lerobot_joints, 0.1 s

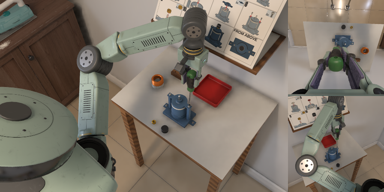R joints -47 113 63 94 62 113 119, 665 -48 279, -1 -1 -100, -3 100 -1, 31. Torso joints 596. Base. Camera 140 -396 1064, 38 45 -81, 66 -74 -10
{"j1.pos": -46.7, "j2.pos": 112.8, "j3.pos": 62.9, "j4.pos": 94.1, "j5.pos": 62.1, "j6.pos": 113.0, "j7.pos": 119.1, "grip.pos": 26, "t1.pos": 596.4, "forward.pos": 0.0, "left.pos": 0.0, "turn_left.pos": 0.0}

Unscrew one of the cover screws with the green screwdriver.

{"j1.pos": -46.5, "j2.pos": 112.5, "j3.pos": 63.0, "j4.pos": 94.5, "j5.pos": 62.6, "j6.pos": 113.2, "j7.pos": 121.4, "grip.pos": 1, "t1.pos": 596.3, "forward.pos": 0.1, "left.pos": 0.2, "turn_left.pos": 0.0}
